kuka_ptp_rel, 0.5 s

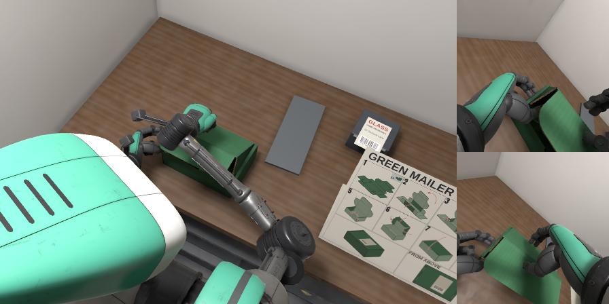R joints 55 10 -66 105 13 -96 64, 460 85 188, 11 1 -99, 99 9 12, 44, tips 15 17 124, 24 76 125, 7 76 126, -10 40 66, -21 39 60. L joints -20 19 -14 127 -24 -43 125, 450 166 106, 74 -56 -39, -52 -83 20, 32, tips 16 -23 124, 24 -71 125, 6 -70 125, -10 -41 64, -22 -40 57. Torso joints 329. Base. Camera -80 -234 1124, 48 20 -85, 45 -89 5

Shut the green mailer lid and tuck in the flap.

R: GRIP(44.2)
L: PTP_REL {A1 -4.41, A2 3.75, A3 3.10, A4 4.57, A5 3.60, A6 0.67, A7 -0.43}
L: GRIP(31.9)
L: SET_index({index_x 0.1, index_y 0.9, index_z 0.5})
L: SET_ring({ring_x 0.0, ring_y -0.1, ring_z 1.3})
L: SET_little({little_x 1.0, little_y 0.1, little_z 1.1})
